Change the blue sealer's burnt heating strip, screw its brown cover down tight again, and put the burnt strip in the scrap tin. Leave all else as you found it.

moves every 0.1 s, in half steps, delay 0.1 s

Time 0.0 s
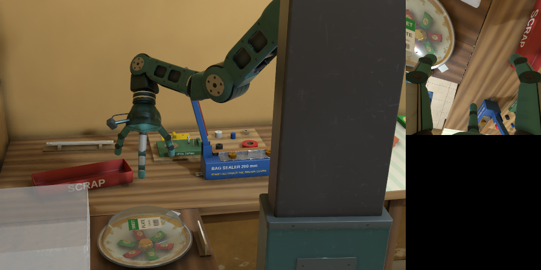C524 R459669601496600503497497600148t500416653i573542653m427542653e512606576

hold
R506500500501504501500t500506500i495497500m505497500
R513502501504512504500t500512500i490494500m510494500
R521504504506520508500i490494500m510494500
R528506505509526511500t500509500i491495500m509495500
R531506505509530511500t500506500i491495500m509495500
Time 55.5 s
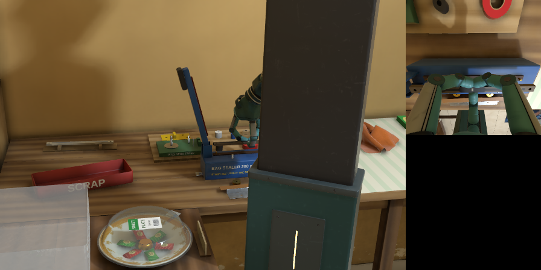C524 R534689670500600501594500466007t500493636i505503637m481511636e567622601

R553500479501500501500
R579502468503500503500
R594502463
R601504462501500501500
R601508465501500501500
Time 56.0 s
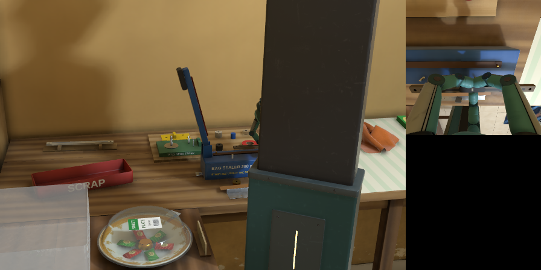C524 R550689664499600502594502466007t500493636i505503637m481511636e572624592

R600514466
R600520466500498500500
R599528467
R597536469496500499500
R594544472
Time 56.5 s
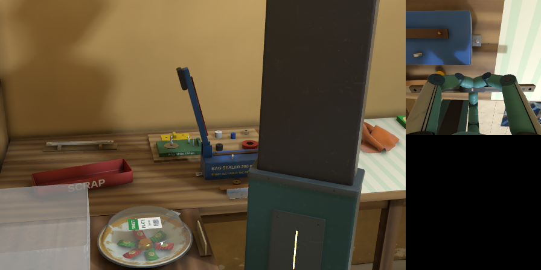C524 R579694654496600503594504467007t500493636i505503637m481511636e575625585

R589550472496500499500
R575552478496500499500
R555550484
R531542491497500497500
R511534497
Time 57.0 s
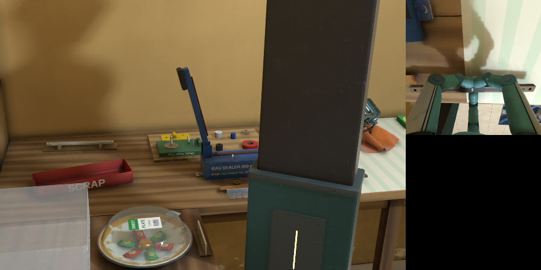C524 R599707647497600500594503466007t500493636i505503637m481511636e582624591

R501518499
R500506500
hold
hold
hold
Rt500501496i494497493m509495494
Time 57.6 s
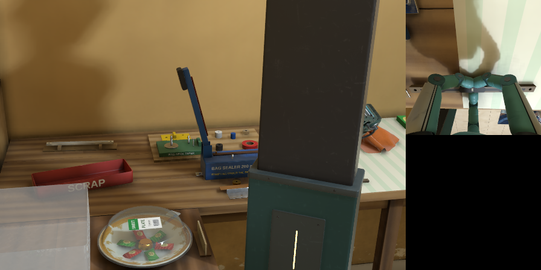C524 R600711647498600500594502466007t500493636i505503636m481511636e584623594

Rt500488500i508505499m501499498
Rt500480502i518510500m495503500
Rt500480502i520511501m494503500
Rt500485501i516510501m494504501
Rm497502501
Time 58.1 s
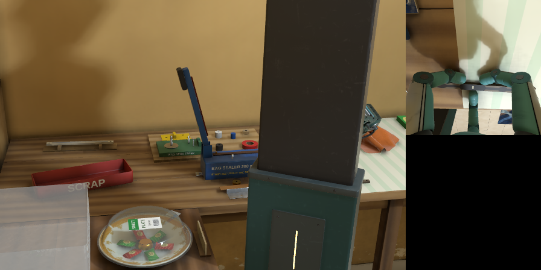C524 R600711647498600500594502466035t500474636i521512636m477513636e584623594

Rt500494502i502501500m501499500
Rt500502501i493496498m507496497
Rt500507498i487493494m512493493
R500498500t500509497i486492493m512493493
R500484500t500501499i504502502m495503502
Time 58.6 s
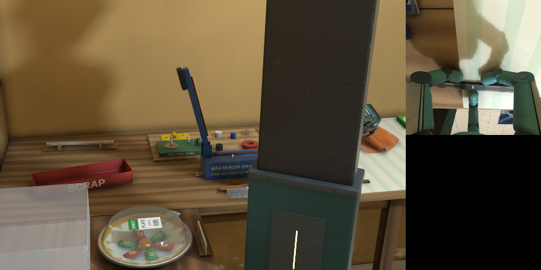C524 R600711647497600500594502466028t500473636i518510633m483510632e584623594

R496468501i509505505m491505505
R482460507504498501500i511506505m489506505
R466454515506498503500i505503502m495503502
R448446522509496503500
R434440528510496504500i499500500
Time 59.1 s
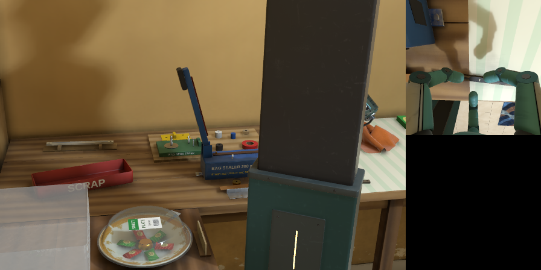C524 R595701650497600503595504468041t500472636i525515636m475515636e581624590

R425436531510494504500m501500500
R427436532509494506500
R427436532509494506500
R427436532509494506500
R427434535507494504500
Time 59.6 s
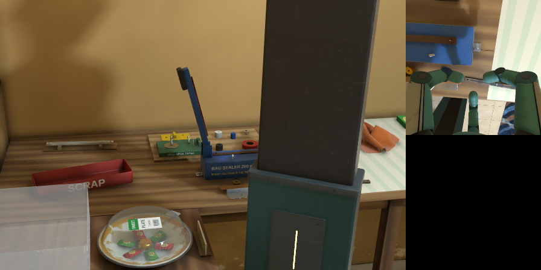C524 R575684658493599511596510473040t500472636i524514636m475514636e575625585

R427434535507494504500
R427436535506494506500
R427436532506492506500
R428434534504492504500
R427434532504494504500
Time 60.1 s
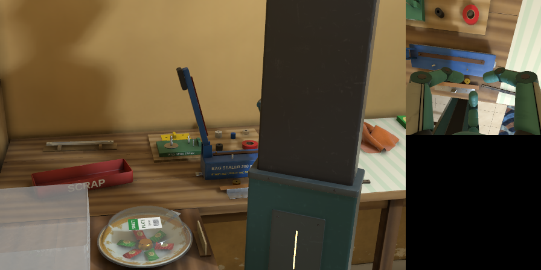C524 R555666668489598516597514480040t500472636i524514636m476514636e574625589

R427436535503494506500
R427436535503492506500
R427434535501492504500
R427434535501494504500
R428434534501494504500
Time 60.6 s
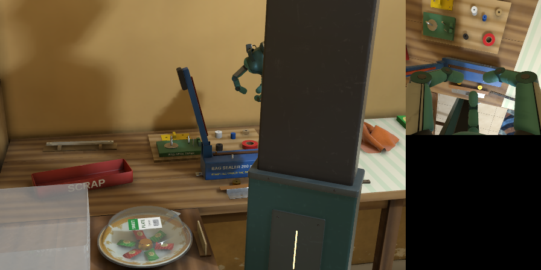C524 R535648677484597517597518487040t500472636i524514636m476514636e570621603

R428434534501492504500
R428434534500492503500
R428434534499492504500
R428434534499492504500
R431436534499492504500
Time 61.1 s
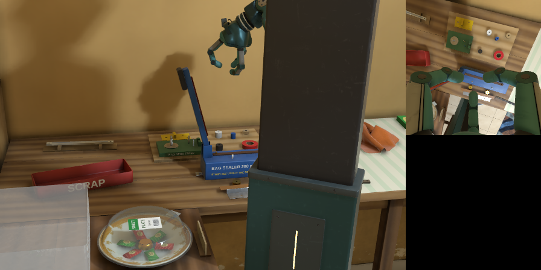C524 R515630686480597516598521494040t500472636i524514636m476514636e561613620

R441444529499494504500
R455458520499496504500
R476476510
R493490502500498500500
hold
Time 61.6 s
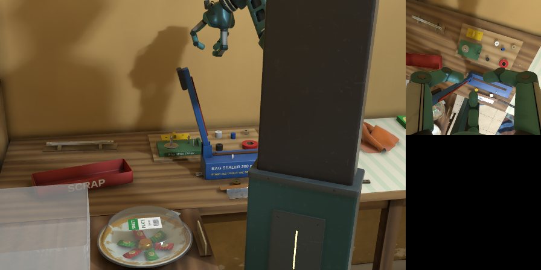C524 R503619692477596514597523497040t500472636i524514636m476514636e553603631

hold
hold
B503500506
B507500516
B512500529
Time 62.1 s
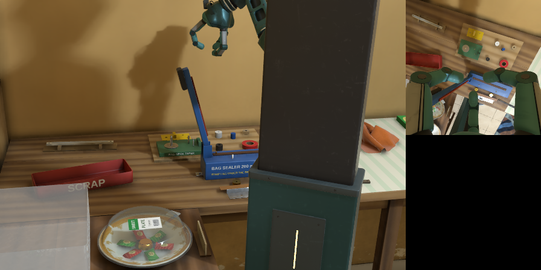C524 R503619692478597514597523498040t500472636i524514636m476514636e553603632

R499502504 B517501541
B521501551
R497502503 B525501559
B528502566
B530502573
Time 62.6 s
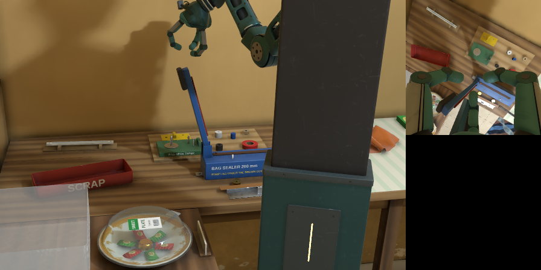C524 R482619689475596509596523516040t500472636i524514636m476514636e544603638

B532502575
R499500499 B533502577
B533503579
B532503577
B531502571
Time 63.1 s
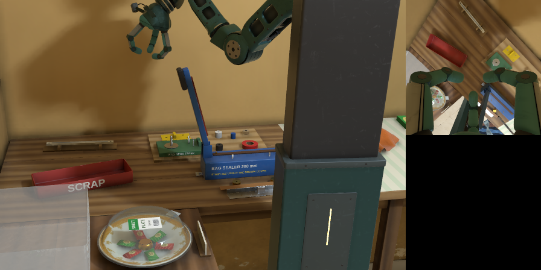C524 R455619678474596502588523541040t500472636i524514636m476514636e526603645

B529502565
B526502561
B522502553
R500500500 B518501542
B513501531
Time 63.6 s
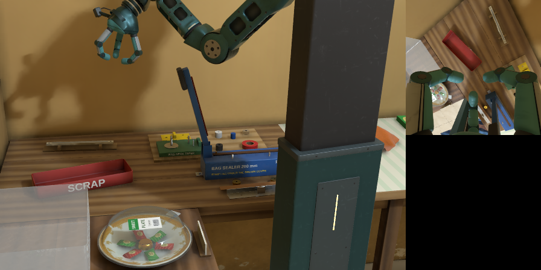C524 R433619662474597496576523561040t500472636i524514636m476514636e510603647

R503498500 B508501520
B504501509
R504498501 B502501501
B503501497
B505501494
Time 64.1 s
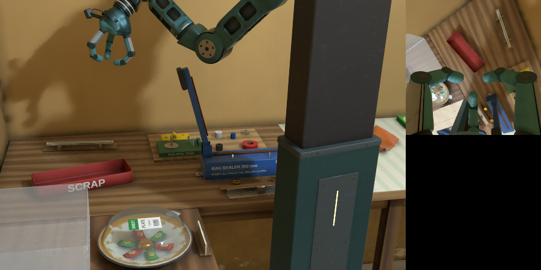C524 R428619658474597495572523565040t500472636i524514636m476514636e505603648

B508501492
B509501490
B510500488
B509500488
B507501491
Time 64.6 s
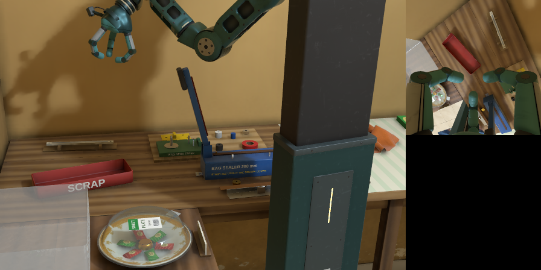C524 R428619665474597495574523564040t500472636i524514636m476514636e505603653

B505501495
B503501497
hold
hold
hold
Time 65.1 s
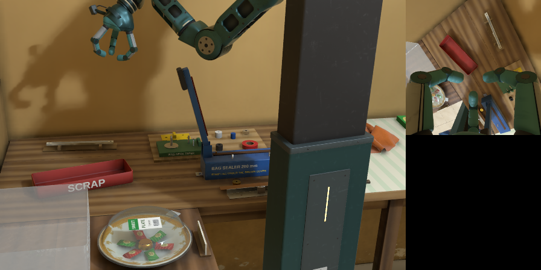C524 R428619671474597496575523562040t500472636i524514636m476514636e505603657

B500500500
hold
hold
hold
hold
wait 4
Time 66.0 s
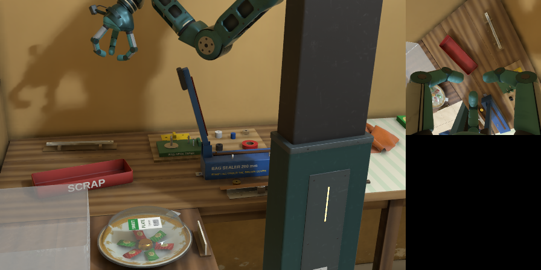C524 R428619671474597496575523562040t500472636i524514636m476514636e505603657

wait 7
Rt500495505i505503505m495503505
Rt500481513i519511514m481511514
Rt500463517i536521517m464521517
Rt500455512i542524511m458524511
hold
Rt500480499i517510498m483510498
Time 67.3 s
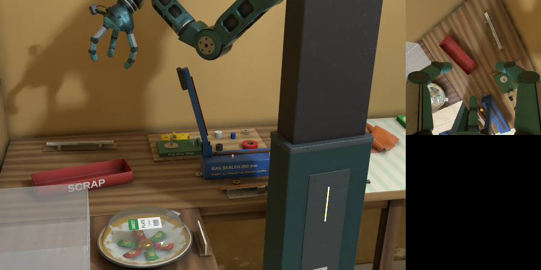C524 R428619671474597496575523562111t500438654i556532654m444533654e505603657

Rt500490498
hold
Rt500496500
Rt500499500
R489494495t500511500i495497500m505497500
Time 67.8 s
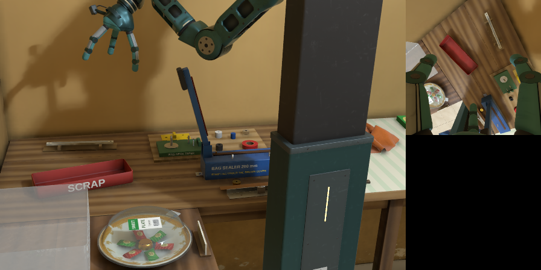C524 R428619671474597496575523562148t500416652i573542652m427542652e505603657

R470484485499498501500t500513500i490494500m510494500
R447476471500496503500t500511500i490494500m510494500
R430474460500494506500t500507500i490494500m510494500
R417474453500492506500t500505500i490494500m510494500
R414478453500492506500t500505500i490494500m510494500
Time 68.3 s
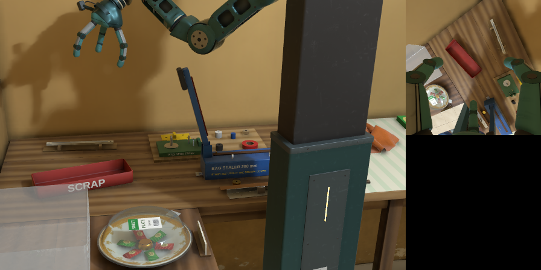C524 R418615665472596495573525564126t500429653i562536653m438536653e498598655

R414486453499492507500t500505500i490494500m510494500
R414496453499494507500t500506500i490494500m510494500
R422502457499494507500t500507500i490494500m510494500
R434506464t500508500i490494500m510494500
R457506478499496504500t500509500i490494500m510494500
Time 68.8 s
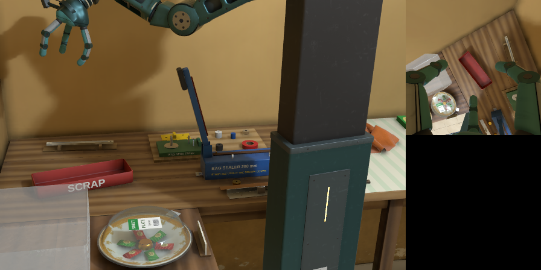C524 R395612653469595492567528568097t500438653i547527653m453527653e485583651

R481504490t500509500i490494500m510494500
Rt500509500i490494500m510494500
Rt500509500i489494500m511494500
Rt500512500i489494500m511494500
Rt500512500i489494500m511494500
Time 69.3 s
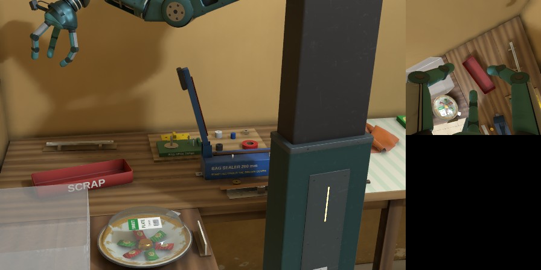C524 R389613650467594491566530569066t500451653i533519653m467519653e482578650

Rt500513500i495497500m505497500
Rt500513500i496498500m504498500
Rt500507499i498499499m502499499 B495500493
Rt500505498i491495497m509495497 B483500479
R503498500t500504500i499499500m501499500 B469501461
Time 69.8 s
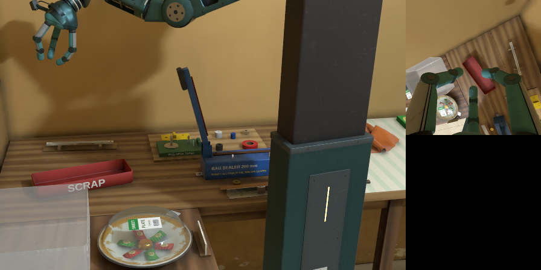C524 R389613650467594491566530569039t500470653i523513653m477513653e482578650

R506494494t500505499i496498499m504498499 B458502448
R507492490t500499500i503502501m497502501 B452502441
R504496493t500502500 B452502441
Rt500501501 B458502447
B469501459
